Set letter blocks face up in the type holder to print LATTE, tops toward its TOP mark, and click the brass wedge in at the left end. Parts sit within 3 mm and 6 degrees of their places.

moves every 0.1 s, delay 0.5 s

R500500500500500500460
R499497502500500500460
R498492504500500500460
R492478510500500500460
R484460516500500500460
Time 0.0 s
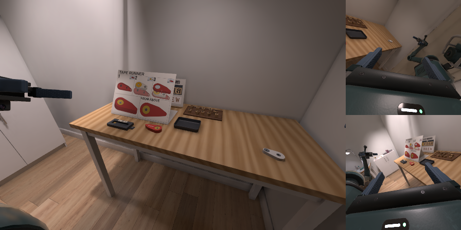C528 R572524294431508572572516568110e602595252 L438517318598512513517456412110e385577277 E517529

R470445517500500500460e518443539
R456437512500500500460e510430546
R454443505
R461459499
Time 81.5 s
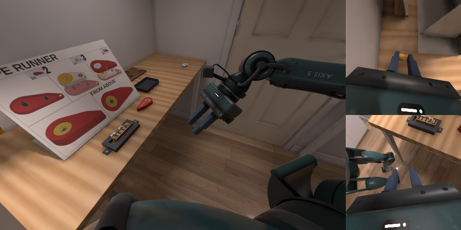C541 R515567321438577484474499597030e618528300 L352577327535577554583500445023e374556240 E481542

L555488468498507500500
L557488475497507501500
L560488482497505502500
L562493493498501502500
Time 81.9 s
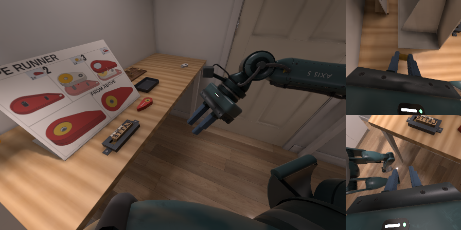C541 R515567321438577484474499597030e618528300 L369572313537576553581501441023e371558220 E481542

L562499505499497500500
L561505515500495499500
L559510522501493499500
L555513528502491499500
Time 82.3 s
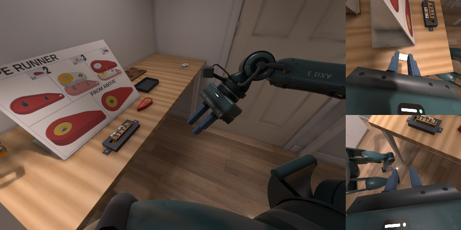C541 R515567321438577484474499597030e618528300 L393567300540579546575500434023e371548204 E481542

L553515532502490498500
L548519535502490498500
L542521536502489499500
L530519530502489499500
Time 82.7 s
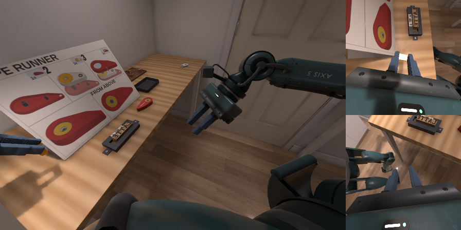C541 R515567321438577484474499597030e618528300 L419567303537580547578500438023e371554213 E481542

L518514521501492499500
L507509511500495499500
L501504504500498500500
hold
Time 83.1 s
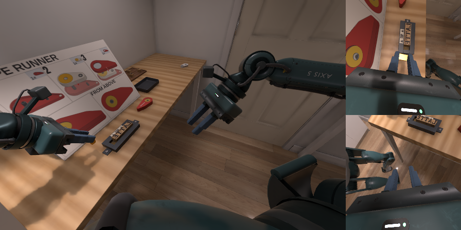C541 R515567321438577484474499597030e618528300 L441574317532578554586500450023e377567237 E481542

hold
hold
hold
hold
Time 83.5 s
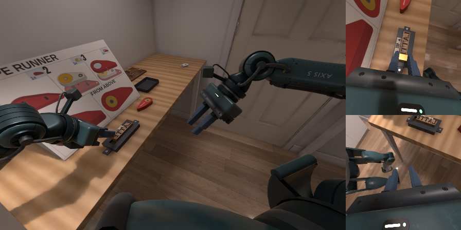C541 R515567321438577484474499597030e618528300 L448580325526577558591500459023e385573249 E481542

L500500499
L501500498
L501502498
L501505498
L501509499
L500512500
L499513500
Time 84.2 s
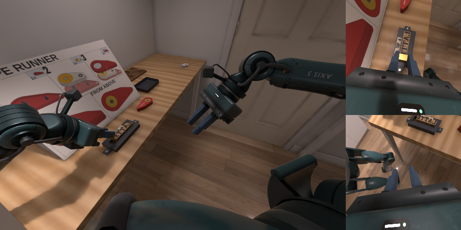C541 R515567321438577484474499597030e618528300 L448580325526577558591500459023e385573249 E481542

L500511500
L500509500
L500508500
L500508501
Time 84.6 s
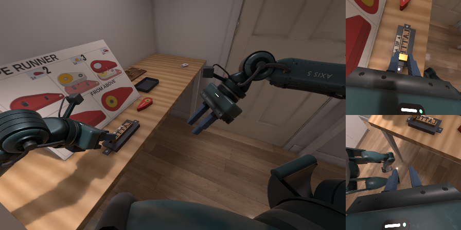C541 R515567321438577484474499597030e618528300 L449582324526577558591500459023e385574248 E481542

L501510502
L501513502
L501516503
hold
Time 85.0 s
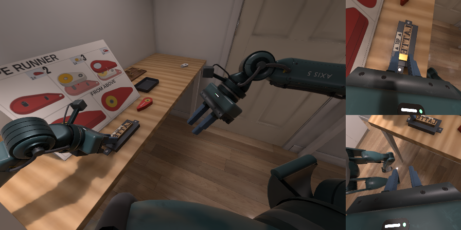C541 R515567321438577484474499597030e618528300 L448587324526577558591500459023e385576245 E481542

L501515503
hold
L501514503497500500500
hold
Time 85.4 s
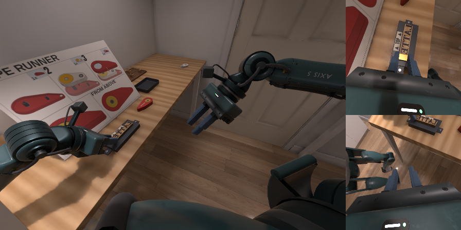C541 R515567321438577484474499597030e618528300 L448588325527575560591501459023e385577244 E481542

hold
L501516503
L502517503
L502518504
L502519504
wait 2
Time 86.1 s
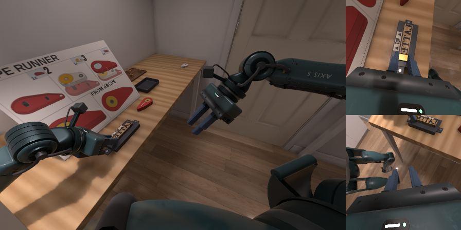C541 R515567321438577484474499597030e618528300 L448588325527575560591501458023e385578244 E481542

L501514503496500500500
L501510502497500500500
L500505501498500500500
L500500500499500500500
L500499500
L500498500
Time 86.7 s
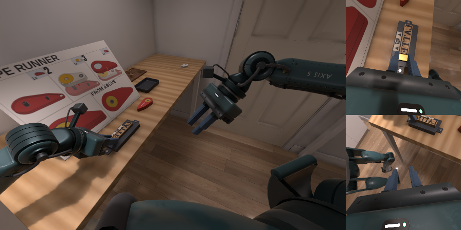C541 R515566321438577484474499597030e618528301 L448588325527574561591501458023e385578244 E481542

hold
hold
L500498500500500500510
L500498500500500500508
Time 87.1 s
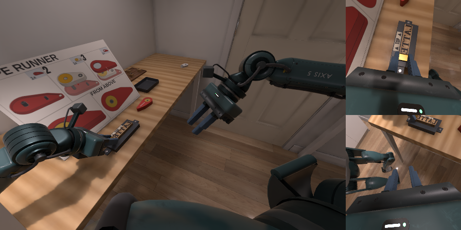C541 R515566321438577484474499597030e618528300 L448588324527574561591501458023e385577243 E481542

hold
hold
L500499499
L500494499500500499500
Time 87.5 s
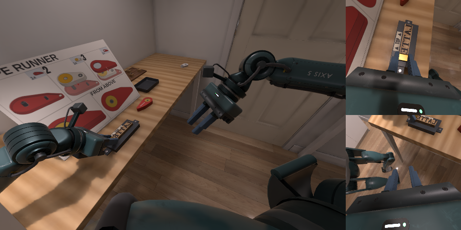C541 R515566321438577484474499597030e618527300 L449588324527575561591501458023e385577243 E481542

L500481500
L500463500499499499500
L501450500499497499529
L501444500500495500500
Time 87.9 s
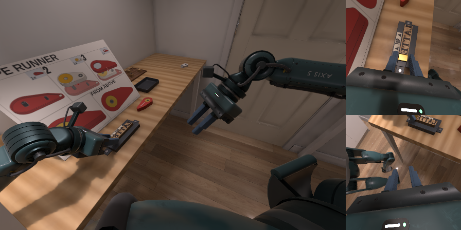C541 R515567321438577484474499597030e618528300 L449588324527575561591501458031e385577243 E481542

L500452499500493500500
L500467499500491500500
L500483500500491500500
L500494501500494500500
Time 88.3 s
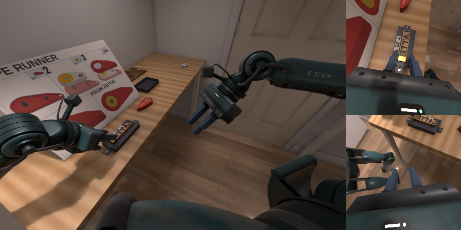C541 R515567321438577484474499597030e618528300 L448579324527575561591500459031e384574247 E481542

L500499501500496500500
hold
hold
hold
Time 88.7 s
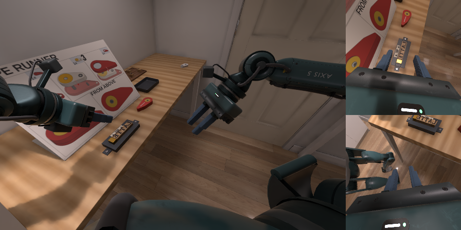C541 R515567321438577484474499597030e618528300 L448559324521575563595500468060e386564259 E481542

hold
hold
hold
hold
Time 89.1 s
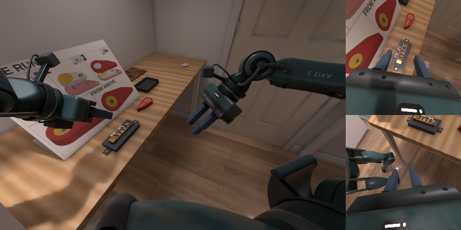C541 R515567321438577484474499597030e618528300 L448558324517575564597500475060e387563262 E481542

hold
hold
hold
hold
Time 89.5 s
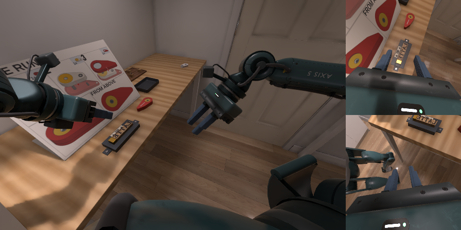C541 R515567321438577484474499597030e618528300 L449558324517575564597500475060e387563262 E481542

hold
hold
hold
hold
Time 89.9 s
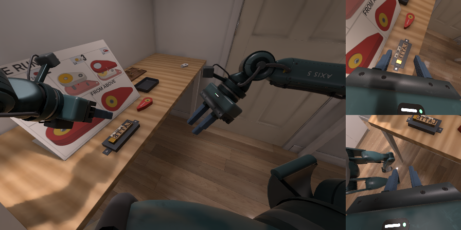C541 R515567321438577484474499597030e618528300 L449558324517575564597500475060e387563262 E481542

done
